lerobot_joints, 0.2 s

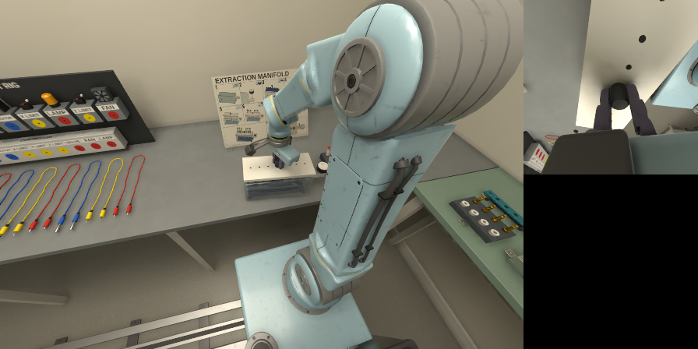R joints -6 6 -4 127 -13 54 55, 403 9 151, 0 0 -100, -93 -36 -1, 21. Torso joints 487. Base. Head -15 52. Camera 13 165 608, 60 -16 -79, -26 -97 0
{"j1.pos": -5.5, "j2.pos": 5.9, "j3.pos": -4.3, "j4.pos": 127.5, "j5.pos": -13.5, "j6.pos": 54.0, "j7.pos": 55.1, "grip.pos": 29, "t1.pos": 486.9, "forward.pos": 0.0, "left.pos": 0.0, "turn_left.pos": 0.0, "pan.pos": -15.0, "tilt.pos": 51.9}

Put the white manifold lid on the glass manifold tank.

{"j1.pos": -5.6, "j2.pos": 6.2, "j3.pos": -4.2, "j4.pos": 127.4, "j5.pos": -13.4, "j6.pos": 53.7, "j7.pos": 54.7, "grip.pos": 0, "t1.pos": 487.1, "forward.pos": 0.0, "left.pos": 0.2, "turn_left.pos": 0.0, "pan.pos": -15.0, "tilt.pos": 51.9}
